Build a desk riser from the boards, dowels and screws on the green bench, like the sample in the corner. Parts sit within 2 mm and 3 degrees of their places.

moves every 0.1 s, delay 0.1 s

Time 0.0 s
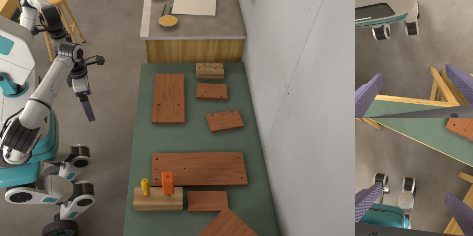C552 R411723441500600499527500404128e386675373 L377729503499600500473500596128e334678562

hold
R500498500 L500498500
R500494500e500494500 L500493500e500494500
R500487500e500486500 L500487500e500486500
R500482500e500481500 L500482500e500481500
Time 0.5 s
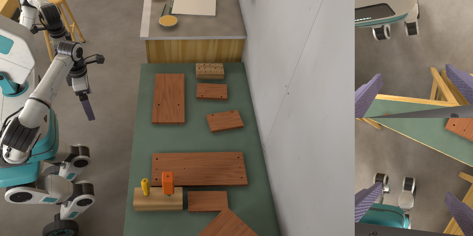C552 R411721441500600500527500404128e386674373 L377727503499600500473500596128e334677562

R500477500e500479501 L500478500e500479499
R500474500e500479501 L500474500e500478499
R500477500e500479501 L500477500e500479499
R500481500e500480500 L500480500e500480500
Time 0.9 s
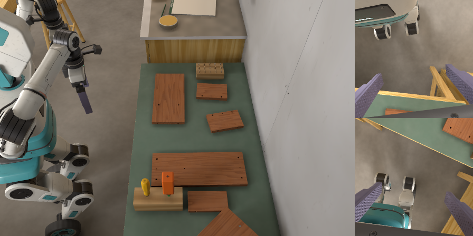C552 R411711441500600500527500404128e386665373 L377716503500600500473500596128e334668562

R500481500e500480500 L500481500e500480500
R500480500e500480500 L500480500e500480500
R500480500e500480500 L500480500e500480500
R500480500e500480500 L500480500e500480500
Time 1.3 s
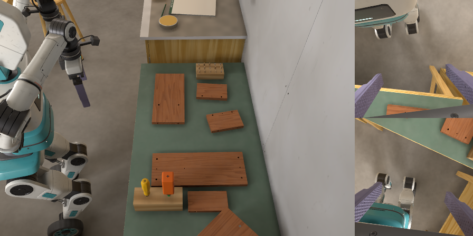C552 R411702441500600500527500404128e386656373 L377708503499600500473500596128e334659562

R500480500e500480500 L500481500e500480500
R500480500e500480500 L500480500e500480500
R500481500e500480500 L500480500e500480500
R500481500e500480500 L500481500e500480500
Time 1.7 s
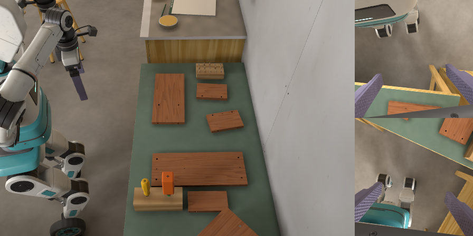C552 R411693441500600500527500404128e386647373 L377699503499600500473500596128e334650562

R500481500e500480500 L500481500e500481501
R500483500e500481499 L500483500e500481501
R500488500e501483498 L500488500e500483502
R500494500e501491498 L500495500
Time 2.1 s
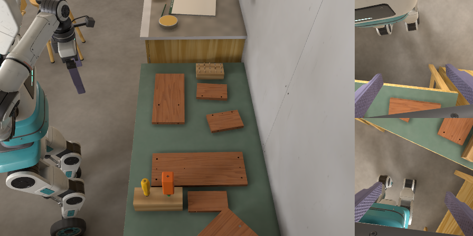C552 R411685441500600500527500404128e386638373 L377691503500600500473500596128e334642562

R500499500
hold
hold
hold
hold
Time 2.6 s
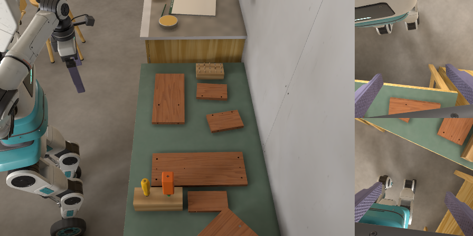C552 R411684441500600500527500404128e386636373 L377690503499600500473500596128e334639562

B505500498
B514500493
B526500486
B538499480
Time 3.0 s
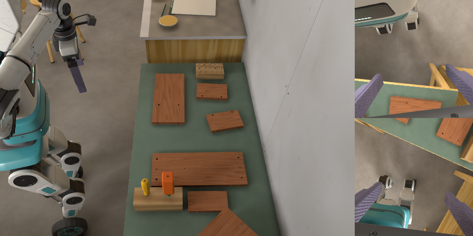C552 R414684441500600500525499403128e388636373 L381690503500600500475500597128e338639563

B548499476
B555499472
B560498469
B562498468
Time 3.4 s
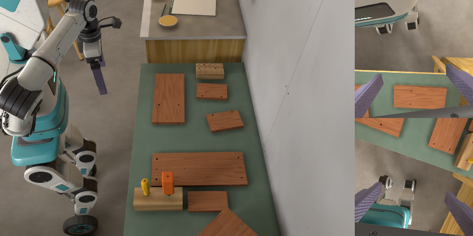C552 R435684438500600499518499402128e401636373 L406690503500600500482500598128e365639566

R501500499 B563498468
R500500499 B561498468
B557498470
B550499474
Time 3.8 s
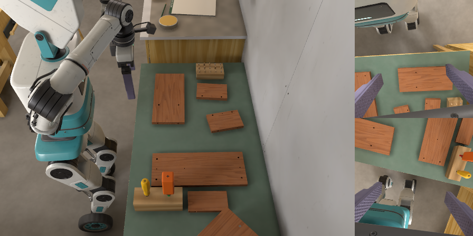C552 R460684433500600500508500400128e420636371 L438690500499600500492500600128e403639567

B542499479
B532499483
L498499500 B521500489
R498499500 B509500495
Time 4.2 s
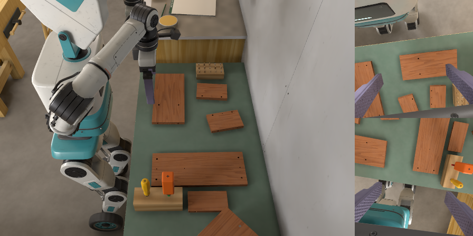C552 R475684428500600500501500400128e433636368 L458690497499600500499500600128e430639565

hold
R498499501
hold
hold
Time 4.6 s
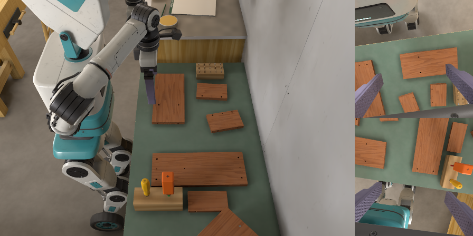C552 R475684428500600500501500400128e434636368 L458690496500600500499500600128e433639565

hold
hold
L506507505500499500460
L516517510500497500460
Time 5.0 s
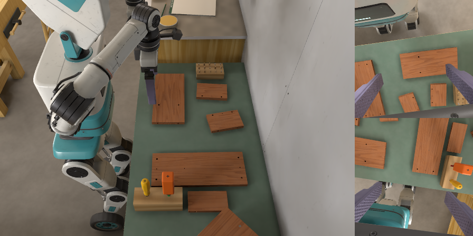C552 R476684428500600500501500400128e434636368 L459690497500600500499500600128e433639565

L526529517500495500460
L533538524500494500500e509519516
L536542528500493500460e508521517
L536544529500492499460e508523517
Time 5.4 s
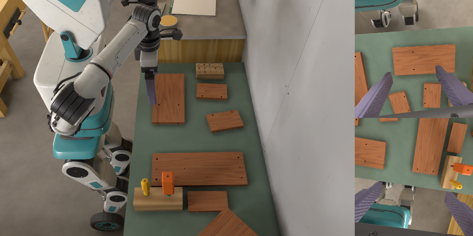C552 R476684428500600500501500400128e434636368 L471704505499600500491500600088e437646570

L534545530500492499460e507524517
L531546532500492499460e505524517
L530547533500492499476e505524515
L531547532501492499500e506523512
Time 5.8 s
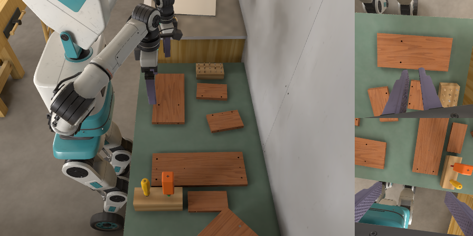C552 R476684428500600500501500400128e434636368 L486725519499600500479500598018e440656578

L533546531501492499500e508521508
L535545530500492499500e510520505
L536545530500492499500e513527505
L535545530500492499500e514529503
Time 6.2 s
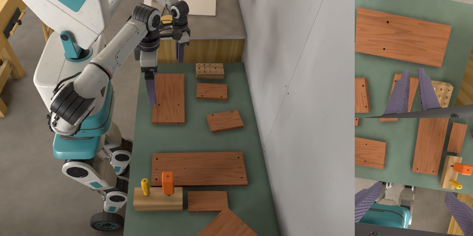C552 R476684428500600500501500400128e434636368 L500745532499600500467500594018e444666581

L535546531501492499500
L536545530501492498500
L535544529500493498500
L533541528500493499500
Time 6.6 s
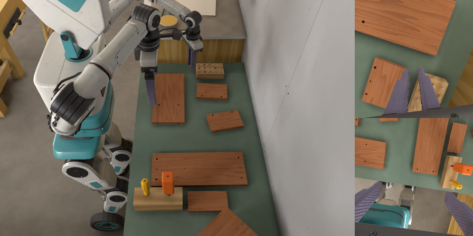C552 R476684428500600500501500400128e434636368 L515766546499600500456500590018e451678581

L526532521500494499500
L518521513500496499500
L510509506
hold
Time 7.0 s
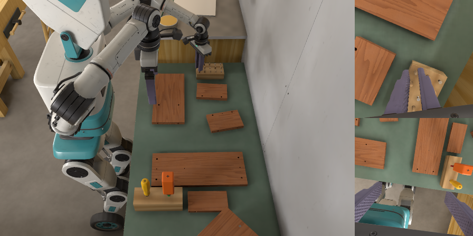C552 R476684428500600500501500400128e434636368 L525779554499600500449500586018e458686577

hold
hold
L501506502
L501513504501499499500
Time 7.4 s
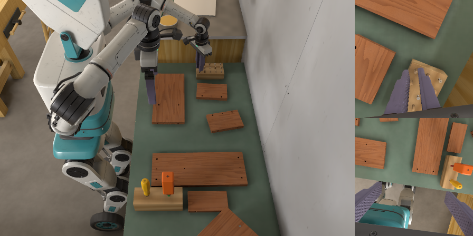C552 R476684428500600500501500400128e434636368 L525779554500600500449500586018e458687577

L500516503
L500514501
hold
L500502500
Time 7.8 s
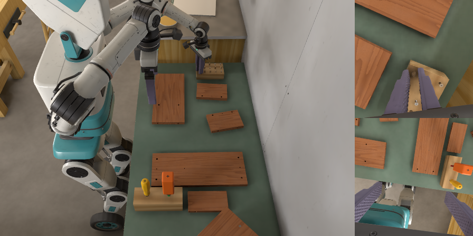C552 R476684428500600500501500400128e434636368 L525785555500600501449500586018e459689577

L500500500
hold
L500500500500500500482
hold
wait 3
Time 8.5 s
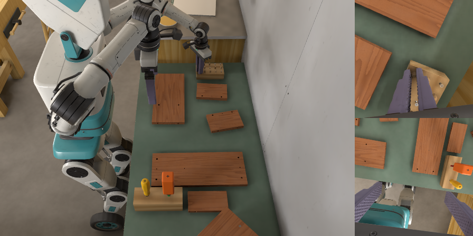C552 R476684428500600500501500400128e434636368 L525785555501600501449500586007e459690577

hold
L500499500
L500494500e499495500
L500488500e499492500
L500483500e497490501
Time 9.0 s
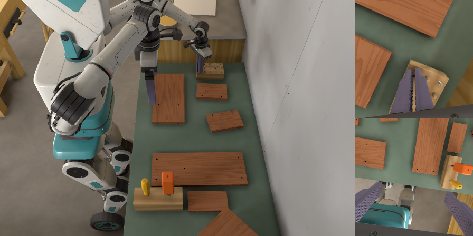C552 R476684428500600500501500400128e434636368 L525783556501600501449500586006e458689577

L498480498
L490484490
L481491480e489498510
L469499467
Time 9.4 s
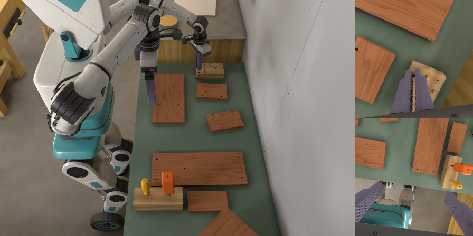C552 R476684428500600500501500400128e434636368 L522776552501600501449500586006e456684578

L458506457
L454508452
L453508450
L452509450
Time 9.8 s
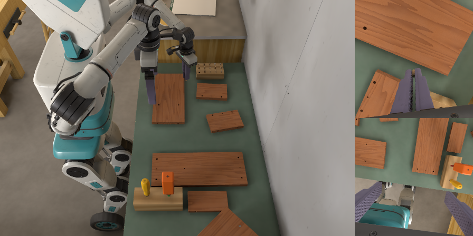C552 R476684428500600500501500400128e434636368 L502779531501600501449499586006e453683581

L452509450
L453509451e516498484
L456508454499500501500e519496479
L465507464e517497480
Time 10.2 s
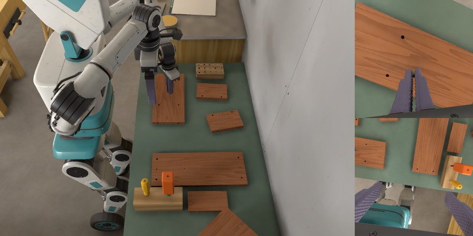C552 R476684428500600499501499400128e434636368 L483782512501600501449500586006e458683576

L476505476499500501500
L488502487
hold
L500500500
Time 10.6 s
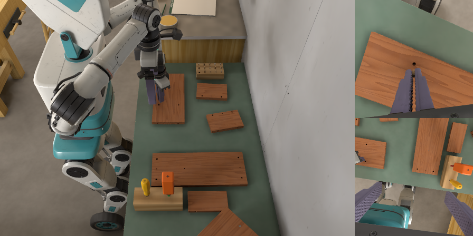C552 R476684428500600500501500400128e434636368 L475784503501600501449500586006e464682569

hold
L499501500
L495503498
L491505497
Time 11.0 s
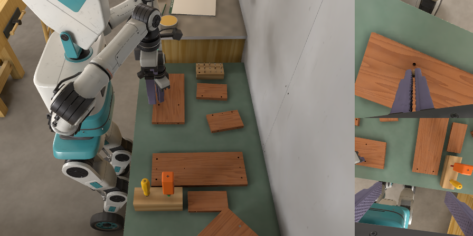C552 R476684428500600500501500400128e434636368 L474784503500600500449500586006e463683569

L493505498
L497505500
L500507501
L501508500
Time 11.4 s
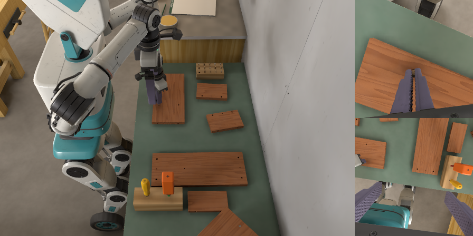C552 R476684428500600500501500400128e434636368 L472786502501600500449500586006e464684568

L500505500
hold
hold
L500508501500500501500
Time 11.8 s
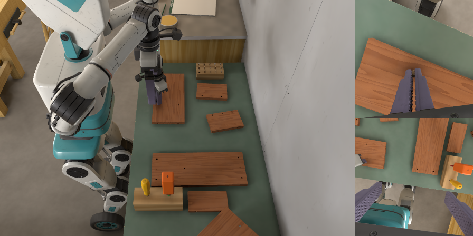C552 R476684428500600500501500400128e434636368 L472788502501600500449500586006e465685568

L500513501
L500514501
L500513501
L500512501
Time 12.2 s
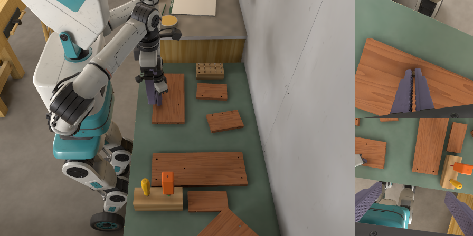C552 R475684428500600500501500400128e434636368 L472790502500600500449500586006e465686568

L500510501
L500506501
L500502501
L500501501
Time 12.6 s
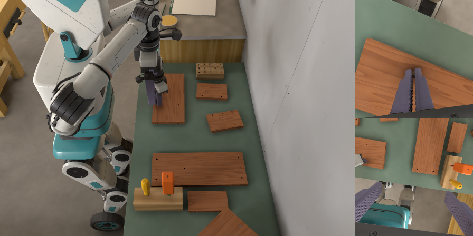C552 R476684428500600500501500400128e434636368 L472790502500600500449500586006e465687568

hold
hold
L500501501500500500512
hold
hold
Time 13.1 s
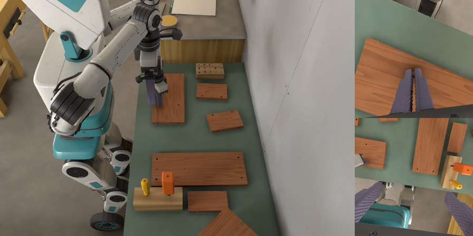C552 R476684428500600500501500400128e434636368 L472790502500600500449500586006e465687568

hold
hold
hold
L501498499
L501494499
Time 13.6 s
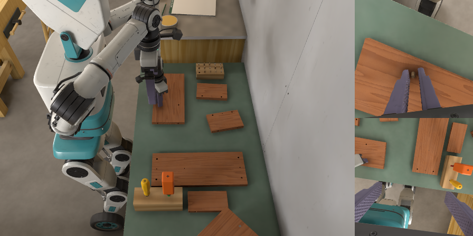C552 R476684428500600500501500400128e434636368 L472790502500600500449500586018e465687568

L500488500
L500484501
L505484506
L513487515
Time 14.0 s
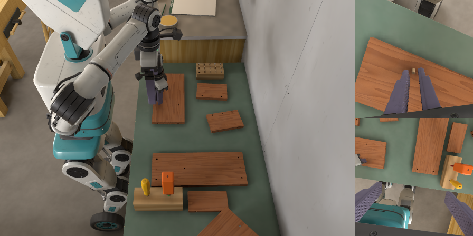C552 R476684428500600500501500400128e434636368 L472785502500600500449500586018e464684569

L523491526e483495520
L533495538e480498522
L539497545e479501522
L541498548e482504518
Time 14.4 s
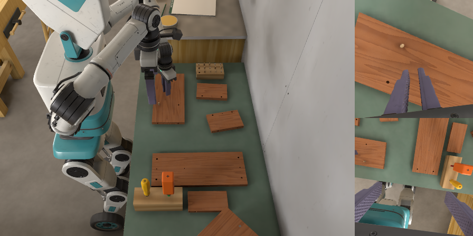C552 R476684428500600500501500400128e434636368 L484781516500600500449500586018e457682577

L542498548e487504513
L542498547
L541498547
L541499548
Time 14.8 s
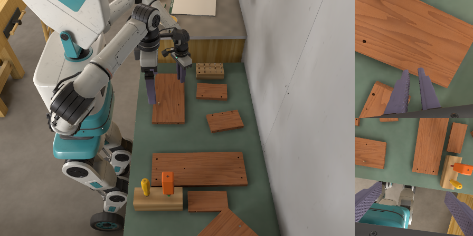C552 R476684428500600500501500400128e434636368 L502780537499600499449500586018e451684583

L541498547
L540498545
L534498538
L524499528
